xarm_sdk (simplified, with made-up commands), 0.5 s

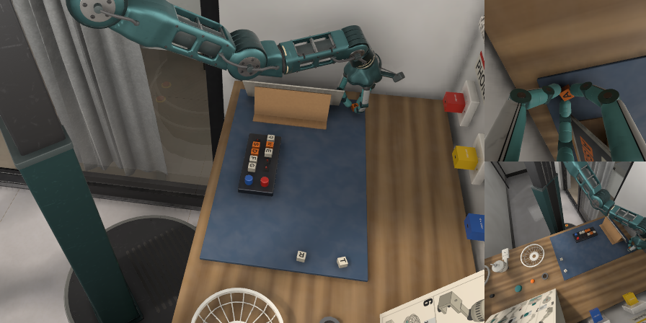R 672 -149 27, 0 0 -100, -99 -12 0, 18, tips 0 -17 152, 15 9 152, -16 9 152. Base. Camera -122 -846 932, 34 57 -75, 85 -53 -1
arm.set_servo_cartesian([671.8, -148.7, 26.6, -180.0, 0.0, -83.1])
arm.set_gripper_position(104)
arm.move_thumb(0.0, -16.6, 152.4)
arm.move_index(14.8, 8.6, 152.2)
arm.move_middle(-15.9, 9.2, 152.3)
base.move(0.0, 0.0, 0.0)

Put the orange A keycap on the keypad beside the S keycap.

arm.set_servo_cartesian([674.5, -152.0, 46.1, -175.8, -1.6, -83.1])
arm.set_gripper_position(16)
arm.move_thumb(0.0, -12.1, 150.4)
arm.move_index(10.2, 5.8, 150.2)
arm.move_middle(-8.9, 5.0, 148.8)
